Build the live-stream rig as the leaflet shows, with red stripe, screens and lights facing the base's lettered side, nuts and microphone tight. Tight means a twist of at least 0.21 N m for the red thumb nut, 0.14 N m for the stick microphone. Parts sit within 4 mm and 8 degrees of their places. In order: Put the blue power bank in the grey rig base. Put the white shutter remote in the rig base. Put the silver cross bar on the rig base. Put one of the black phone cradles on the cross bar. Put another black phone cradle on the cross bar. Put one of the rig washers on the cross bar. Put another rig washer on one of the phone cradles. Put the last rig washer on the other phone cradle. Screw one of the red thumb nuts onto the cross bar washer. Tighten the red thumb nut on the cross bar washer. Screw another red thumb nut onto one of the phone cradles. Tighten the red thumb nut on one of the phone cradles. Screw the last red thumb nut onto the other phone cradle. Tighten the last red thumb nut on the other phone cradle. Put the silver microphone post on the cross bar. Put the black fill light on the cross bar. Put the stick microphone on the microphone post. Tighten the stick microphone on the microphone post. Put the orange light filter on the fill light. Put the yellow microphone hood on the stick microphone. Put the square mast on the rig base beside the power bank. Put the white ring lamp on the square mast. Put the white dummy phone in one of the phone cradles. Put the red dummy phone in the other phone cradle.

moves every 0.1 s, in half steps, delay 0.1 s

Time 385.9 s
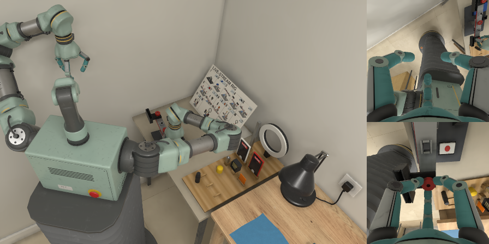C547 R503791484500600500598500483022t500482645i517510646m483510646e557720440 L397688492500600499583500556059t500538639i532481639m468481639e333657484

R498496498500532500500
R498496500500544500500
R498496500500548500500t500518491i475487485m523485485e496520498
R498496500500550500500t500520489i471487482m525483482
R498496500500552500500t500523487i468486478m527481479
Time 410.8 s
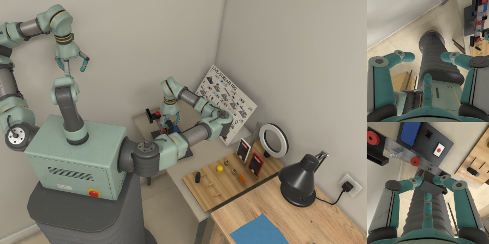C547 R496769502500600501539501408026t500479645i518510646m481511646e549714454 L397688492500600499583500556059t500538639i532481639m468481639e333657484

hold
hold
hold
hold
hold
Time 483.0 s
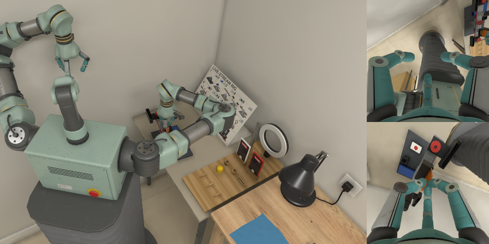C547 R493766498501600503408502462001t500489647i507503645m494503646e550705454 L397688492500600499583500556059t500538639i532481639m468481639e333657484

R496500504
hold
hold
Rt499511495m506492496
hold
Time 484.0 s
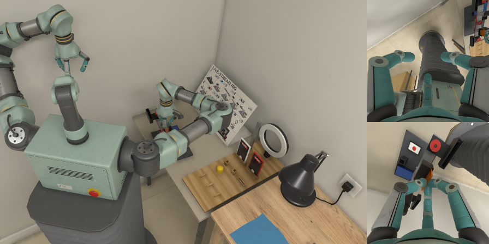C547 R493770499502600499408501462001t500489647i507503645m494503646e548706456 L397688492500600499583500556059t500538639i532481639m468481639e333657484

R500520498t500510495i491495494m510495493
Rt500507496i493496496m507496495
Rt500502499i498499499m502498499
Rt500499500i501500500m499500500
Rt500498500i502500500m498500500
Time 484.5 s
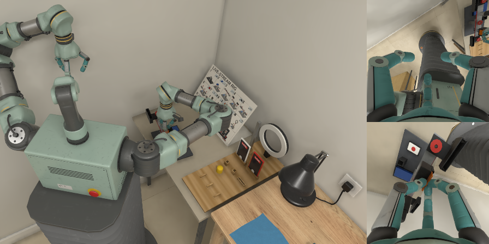C547 R493773499502600499408501462003t500488647i507505646m494504646e548709456 L397688492500600499583500556059t500538639i532481639m468481639e333657484

Rt500496500i503501500m497501500
Rt500496500i504501500m496501500
Rt500493500i508504501m491505501
Rt500496500i506504501
Rm495503500
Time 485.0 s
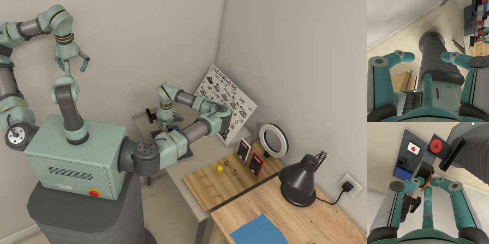C547 R493773499502600499408501462016t500481647i513507646m487507647e548709456 L397688492500600499583500556059t500538639i532481639m468481639e333657484

hold
Ri501501500
hold
Rt500501500
hold
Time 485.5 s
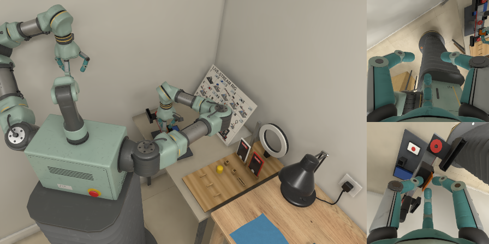C547 R493773499502600499408501462022t500481647i516509647m484509646e548709456 L397688492500600499583500556059t500538639i532481639m468481639e333657484

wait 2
R504470496t500492500i507504500m493504500
R516448491500502500500t500487500i511506500m489507500
R551446479500510500500m490506500
R588466463500520500500
R618484454500526500500
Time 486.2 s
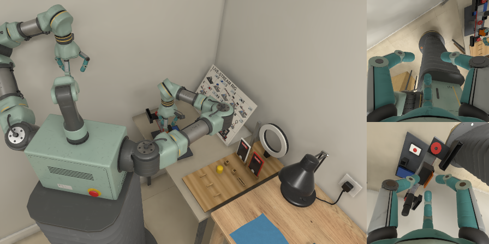C547 R496767498502600499407501463042t500470647i525514647m476514646e550705454 L397688492500600499583500556059t500538639i532481639m468481639e333657484

R629494449500528500500
R631498449500528500500
R631498449500528500500
R630498451500528500500
R630498451500528500500
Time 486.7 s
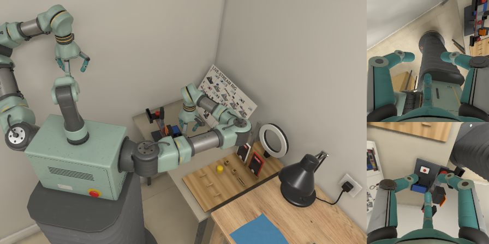C547 R522766488501600499402501482047t500469647i527516647m473516646e564703432 L397688491500600499583500556059t500538639i532481639m468481639e333657484

R628504451500528500500
R626514451500530500500
R618538456502532500500
R606564458500534498500
R582592468500532498500
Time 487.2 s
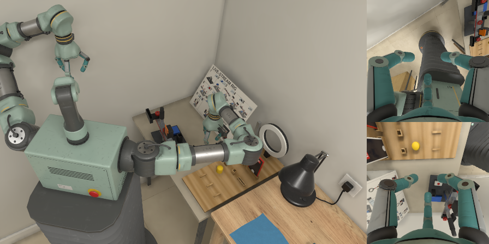C547 R550768478500600499400500504047t500469647i527516647m473516646e570703411 L397688492500600499583500556059t500538639i532481639m468481639e333657484

R563610475500532498500
R545622482502530500500e498526502
R535626484502528500500
R525618487502522500500
R517604489500516498500
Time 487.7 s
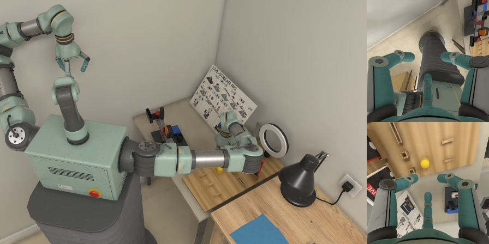C547 R564792473500600499404500527047t500469647i527516647m473516646e570709407 L397688492500600499583500556059t500538639i532481639m468481639e333657484

R510580493500510498500
R502558496
R498532498502502500500
hold
R498500498
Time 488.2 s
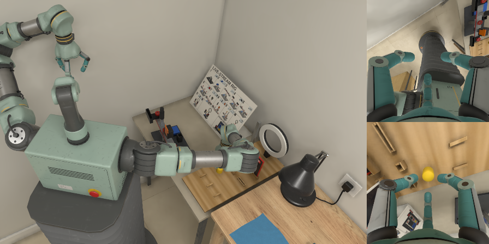C547 R567809472500600499406500534047t500469647i527516647m473516646e568715411 L398688492500600499583500556059t500538639i532481639m468481639e333657484

hold
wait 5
R496496500
hold
hold
R496512500
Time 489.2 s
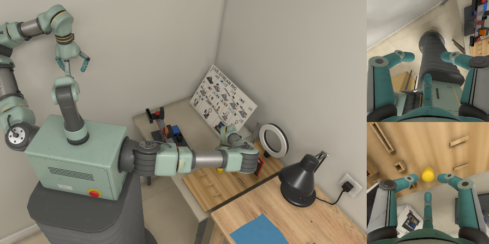C547 R566810472500600500406500534047t500469647i527516647m473516646e568715410 L397688492500600499583500556059t500538639i532481639m468481639e333657484

R494528500
R494542498
R496544498
R498540498
R498534498
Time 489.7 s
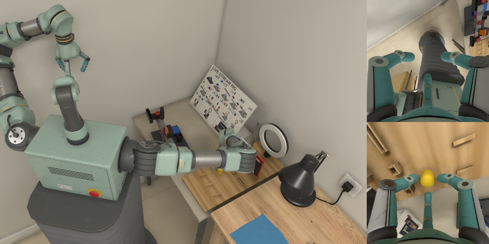C547 R566817472500600500406500534047t500469647i527516647m473516646e567718413 L397688492500600499583500556059t500538639i532481639m468481639e333657484

R498522498
hold
hold
hold
Rt500505500i496498500m503498500
Rm504498500
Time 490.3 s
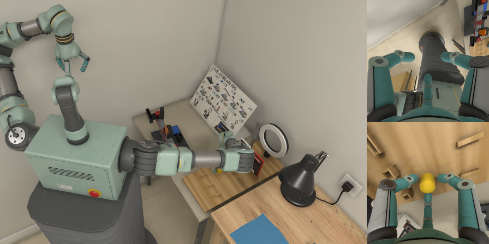C547 R566821472500600500406500534046t500469647i527516647m473516646e567721414 L397688492500600499583500556059t500538639i532481639m468481639e333657484

Rt500506500i496498500m504498500
Rt500505500i496497500m504498500
Rt500505500i496497500m504497500
Rt500505500i496497500m504497500
Rt500505500i495498500m504497500
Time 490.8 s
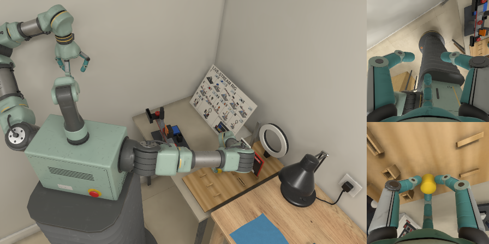C547 R566821472500600500406500534032t500477647i521512647m479513647e567721414 L397688492500600499583500556059t500538639i532481639m468481639e333657484

Rt500503499i497498499m503498499
Rt500505497i493496496m507496496
Rt500508495i489493494m511494494
Rt500509496
hold
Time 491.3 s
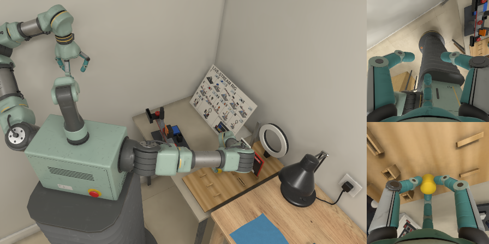C547 R566821472500600500406500534028t500479646i519511646m480511646e567721414 L397688492500600499583500556059t500538639i532481639m468481639e333657484

Rm510495496
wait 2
R496470500500498500500
R488442505
R465418522500492500500
R436414537500484500500
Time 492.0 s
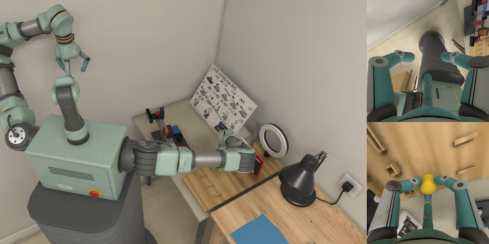C547 R565816473500600500406500533028t500479646i519511646m480512646e567719413 L398688492500600499583500556059t500538639i532481639m468481639e333657484

R415414553500478500500
R403416559500476500500
R401416563500476500500e486480567
R401418563500476500500
R401418561500476500500
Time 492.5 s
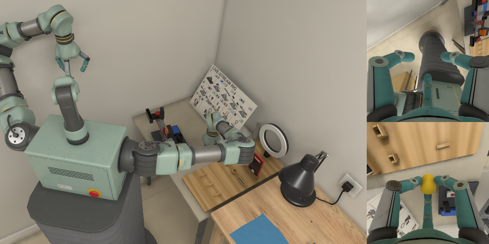C547 R547798485500600500402500518028t500479646i519511646m480512646e567714420 L397688492500600499583500556059t500538639i532481639m468481639e333657484

R401418561500476500500
R401418561500476500500
R401418561500476500500
R401418561500476500500
R399418561500476500500
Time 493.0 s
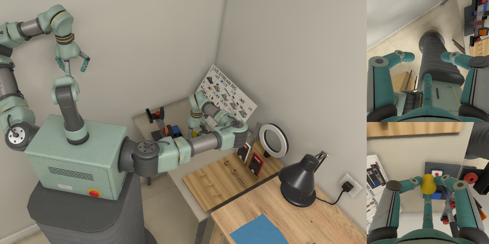C547 R527782498500600500400500500028t500479646i519511646m480512646e561709436 L397688492500600499583500556059t500538639i532481639m468481639e333657484

R399418561500476500500
R401418561500476500500
R403418561500476500500
R401418561500476500500
R401418561500476500500
